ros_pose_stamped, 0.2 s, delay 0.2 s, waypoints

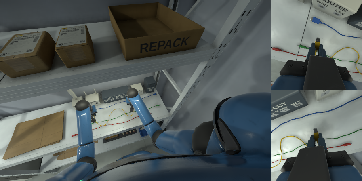R 524 -121 72, 20 -3 -98, -15 -99 0, 15. L 522 211 73, 20 4 -98, 17 -99 0, 15. Base. Camera 100 -22 828, 59 -18 -79, -29 -96 0
right_pose: {position: {x: 0.5242, y: -0.1214, z: 0.0723}, orientation: {x: 0.992, y: -0.074, z: 0.103, w: 0.010}}
right_gripper: {position: 0.0149}
left_pose: {position: {x: 0.5224, y: 0.2109, z: 0.0733}, orientation: {x: -0.991, y: -0.086, z: -0.101, w: 0.010}}
left_gripper: {position: 0.0149}
base: {forward: 0.0000, left: 0.0000, turn_left: 0.000}

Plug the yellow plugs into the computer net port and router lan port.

right_pose: {position: {x: 0.5824, y: -0.0988, z: 0.0484}, orientation: {x: 0.995, y: -0.005, z: 0.105, w: -0.002}}
right_gripper: {position: 0.0001}
left_pose: {position: {x: 0.5833, y: 0.1859, z: 0.0504}, orientation: {x: -0.994, y: 0.004, z: -0.106, w: -0.001}}
left_gripper: {position: 0.0001}
base: {forward: 0.0004, left: -0.0002, turn_left: 0.000}
